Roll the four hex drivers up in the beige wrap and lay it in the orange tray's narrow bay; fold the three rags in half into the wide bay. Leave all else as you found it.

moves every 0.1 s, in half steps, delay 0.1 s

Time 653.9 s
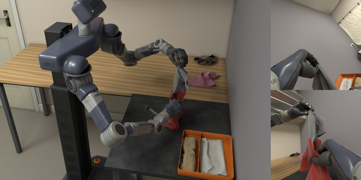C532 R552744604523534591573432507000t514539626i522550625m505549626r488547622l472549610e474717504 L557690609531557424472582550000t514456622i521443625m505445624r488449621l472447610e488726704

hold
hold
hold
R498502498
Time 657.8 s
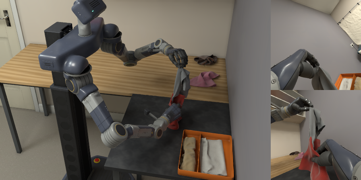C532 R552751604523534591573432507000t514539626i522550625m505549626r488547622l472549610e474720506 L557691609531557424472582550000t514457622i520445625m504445624r488449621l472448610e488726704

hold
R496506502 Li500511496
hold
hold
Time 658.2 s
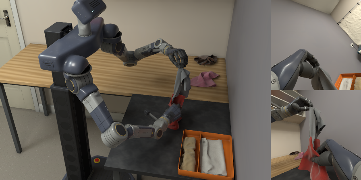C532 R552752604523534591573432507000t514539626i522550626m505549626r488547622l472549610e474720507 L557691609531557424472582550000t513458622i521445625m504446624r488449621l472448610e488726704

hold
Lt504482492m500505498
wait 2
R498508500 Lr500501501
R498510500
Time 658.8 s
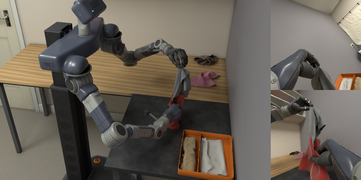C532 R552752604523534591573432507000t514539626i522550626m505549626r488547622l472549610e474720507 L557691609531557424472582550000t514459623i522446625m504446624r488449621l472448610e488726704

R496510500
R496512500
R498514500 Lt504481492
R498514500
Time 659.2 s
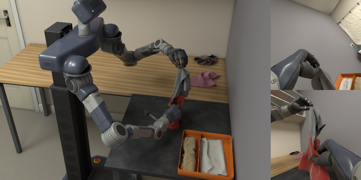C532 R552753604523534591573432507000t514539626i522550626m505549626r488547622l472549610e474721507 L557691609531557424472582550000t513459623i522447625m504447624r488450622l472448610e488726704

R496514500 Li499510496
R496514500 Ll500501500
R496512500
Lt505479492i498509496
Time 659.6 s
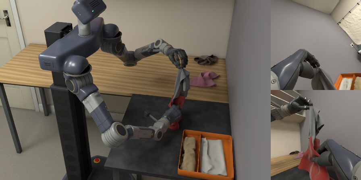C532 R552754604523534591573432507000t515539626i522551626m505549626r488547622l472549610e474721508 L557691608531557424472582551000t513460623i522448625m504447624r488450622l472448610e488726704

hold
hold
Lt505478491m500504499r500501499
hold
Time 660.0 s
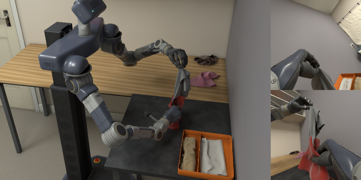C532 R552754604523534591573432507000t515540626i522551626m505549626r488547622l472549610e474721508 L557691608531557424472582550000t512461624i521448624m504447624r488450622l472449610e488726704

Li499510496
Lt506477491l500501500
Lm501504498
Lr500501500
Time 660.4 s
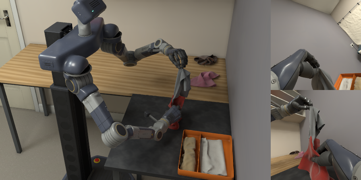C532 R552754604523534591573432507000t515540626i522551626m505549626r488547622l472549610e474721508 L557691609531557424472582550000t512461624i520449625m504448624r488451621l472449610e488726704

hold
hold
L498490500
L498488500e507490509
L498488502t506476490e507488509
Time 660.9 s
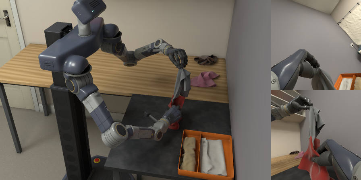C532 R552754604523534591573432507000t515540626i522551626m505549626r488547622l472549610e474721508 L557691608531557424472582550000t512462624i520449625m505448624r488452621l472450610e488726704

L498486502
L496486502
L496486500
L498484502m500504498
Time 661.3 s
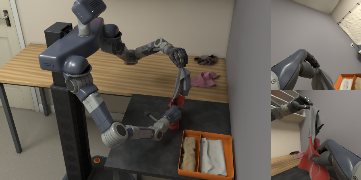C532 R552754604523533591573432507000t515540626i522552626m505550626r488547622l472549610e474721508 L557689608531557424472582551000t511462624i520449625m505448624r488452621l472450610e489724705

L498486502
hold
R498500502500500498500 L496500498
Lt505481492
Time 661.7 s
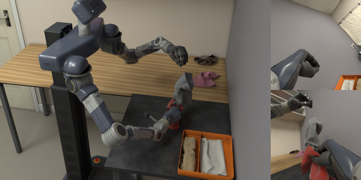C532 R552756604523534591573432507000t515540626i522551626m505550626r488547622l472549610e474722508 L557687609531557424472582550000t513457623i520450624m505449624r488452621l472450610e490723706

hold
Lr500497501l500498500
hold
hold
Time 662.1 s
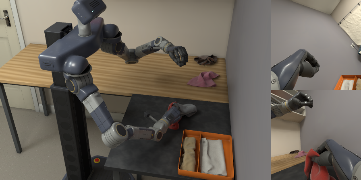C532 R552756604523535591573432508000t515540626i522551626m505550626r488547622l472549610e474722508 L557687609531557424472582550000t513457623i520450624m505449624r488452621l472449610e490723706

L496502498t504488495i500505498m500501499l500499500
Lt502498499i501499500m499499501
Lt502500500i501498501m499499501
Lm500499501
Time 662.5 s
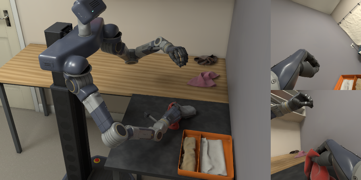C532 R552756604523535591573432507000t515540626i522551626m505550626r488547622l472549610e474722508 L557688608531557424472582550000t513457623i521449624m504448624r488449622l472447610e490723706

hold
Lt502495498i500503499m500501500
Lt502486494i499507497m500503498
Lt503482492i499510496m500505498
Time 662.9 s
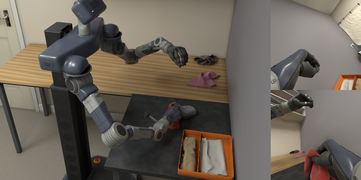C532 R552756604523534591573432507000t515540626i522551626m505550626r488547622l472549610e474722508 L557688608531557424472582550000t514457623i521448625m504448625r488449622l472447610e490723706

L498498506t502488495i499507497m501502499r500499500l500499500
R496494498 L502500530504502506500t502503500i500494501m500491502r499490502l497489502
R496488496 L508502553505504512500t501528503i501475502m500478502r499471502l497474502
R496484496e503488492 L509504561507504515500t501541503i502466502m500466502r500468500l499468499e492482519
